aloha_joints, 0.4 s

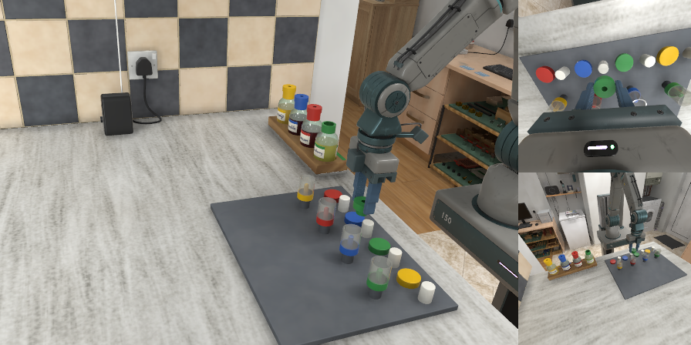R joints 0 12 -1 122 0 45 3, 456 -6 96, 1 0 -100, 6 100 0, 39. Torso joints 546. Camera 961 712 603, -32 -82 -47, -94 33 6
[0.005, 0.217, -0.009, 2.135, -0.001, 0.782, 0.045, 0.35, 0.546]

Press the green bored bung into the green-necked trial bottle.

[0.188, 0.153, -0.091, 2.126, 0.010, 0.857, -0.273, 0.00, 0.546]
